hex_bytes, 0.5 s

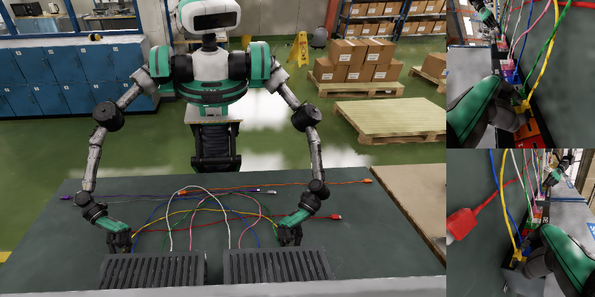R -368 753 445, 11 68 -73, 99 -3 11, 6, tips 15 33 124, 15 63 125, 7 45 62, -11 43 56, -22 42 51. L 196 748 451, -1 71 -71, 100 3 1, 6, tips 19 -32 124, 15 -62 126, 7 -45 63, -10 -43 56, -22 -42 51. Base. Camera 795, -2 59 81, 100 3 0

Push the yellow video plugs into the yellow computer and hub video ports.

7F57FF80B800800800FFF80D8737AF81A78E79A800800800800800800800800800800800800800800800FFF800800800800800800800800800800800800800800800800800800
